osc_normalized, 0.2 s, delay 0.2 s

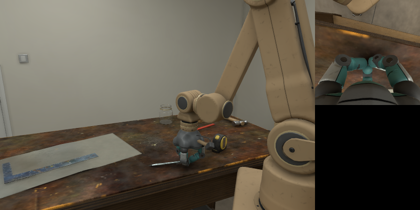R 334 -152 17, 0 0 -100, 89 46 0, 6, tips 0 -13 107, 12 7 111, -12 7 110. Camera 152 571 413, 37 -89 -25, -92 -38 -1

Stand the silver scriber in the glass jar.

[0.002, 0.000, 0.138, 0.000, 0.000, 0.000, 1.00, 0.000, 0.000, 0.000, -0.004, 0.000, -0.008, 0.006, -0.003, -0.008]
